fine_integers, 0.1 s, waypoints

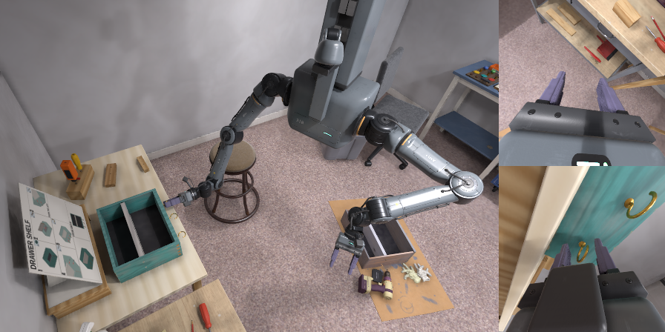R 569 -486 935, 91 -42 0, 29 64 71, 47. L 451 362 1116, 63 13 -77, 21 -98 0, 60. Base. Camera 1126 345 2222, -58 -37 -72, -58 81 5
56851,-48649,93499,9075,12875,2841,4750,45065,36198,111612,-28729,-3038,-10429,6032,0,0,0

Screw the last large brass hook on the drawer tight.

56890,-48573,93455,5858,14589,-797,4750,45106,36133,111606,-28733,-2978,-10431,6032,30,-28,1
